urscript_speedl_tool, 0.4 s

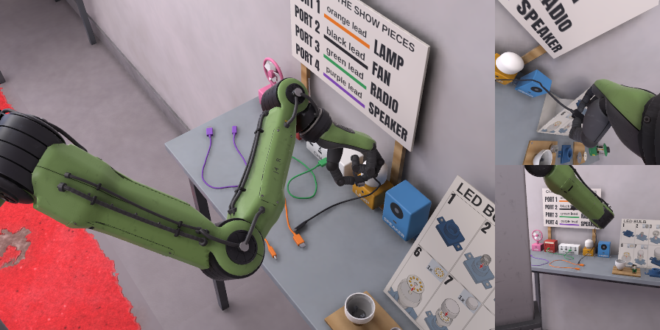R 139 883 737, 16 86 -48, 98 -9 17, 6, tips 18 32 107, 18 60 108, 6 45 63, -10 43 56. Base. Camera 1127, -6 74 67, 100 8 0

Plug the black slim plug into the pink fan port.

speedl(in_tool([0.146, -0.060, -0.123, -0.07, 0.32, -0.32]), a=5)
rq_move(255)
set_thumb([0.000, 0.000, 0.000])
set_index([0.000, 0.000, 0.000])
set_middle([0.000, 0.000, 0.000])
set_ring([0.000, 0.000, 0.000])
set_base([0.000, 0.000, 0.000])
